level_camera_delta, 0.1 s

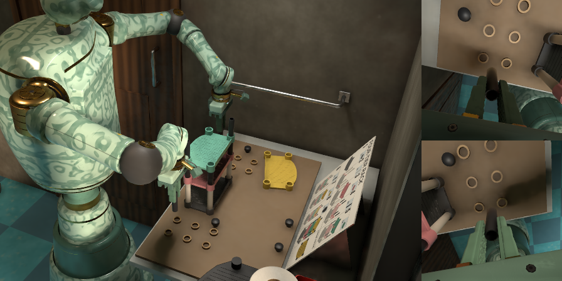R -94 955 1037, 0 100 0, -39 0 -92, 17. L 52 957 1413, 2 100 0, -39 1 -92, 17. Base. Camera 1114, 1 59 81, 100 -2 0

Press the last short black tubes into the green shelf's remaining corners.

R523459517500500500483 L491457478500500501483 B500500500
